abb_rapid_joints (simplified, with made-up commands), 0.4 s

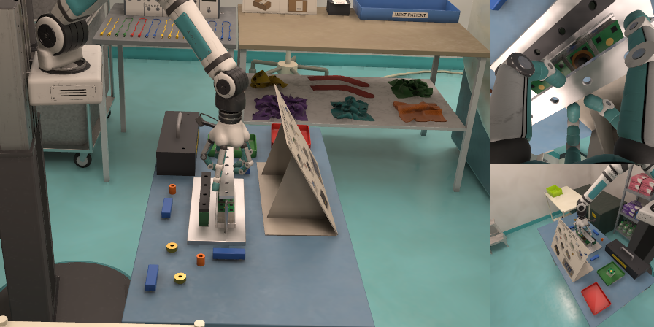R joints 41 41 95 0 43 -32, 491 -373 946, 0 0 -100, 99 -16 0, 35, tips 0 -27 133, 92 -30 144, 13 21 132, -13 21 132, -100 -32 140. Torso joints 760. Base. Camera 204 -1991 1802, 18 87 -45, 98 -18 4
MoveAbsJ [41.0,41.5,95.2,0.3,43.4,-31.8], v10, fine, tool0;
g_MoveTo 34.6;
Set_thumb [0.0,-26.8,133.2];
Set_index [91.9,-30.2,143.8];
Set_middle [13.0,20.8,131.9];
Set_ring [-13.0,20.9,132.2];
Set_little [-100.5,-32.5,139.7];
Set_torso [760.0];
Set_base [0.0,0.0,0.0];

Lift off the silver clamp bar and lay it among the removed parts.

MoveAbsJ [41.3,41.1,95.1,0.3,44.1,-32.2], v10, fine, tool0;
g_MoveTo 19.7;
Set_thumb [0.0,-14.8,125.1];
Set_index [89.7,-29.3,144.7];
Set_middle [12.4,11.4,126.9];
Set_ring [-11.1,10.9,127.1];
Set_little [-100.3,-32.3,140.1];
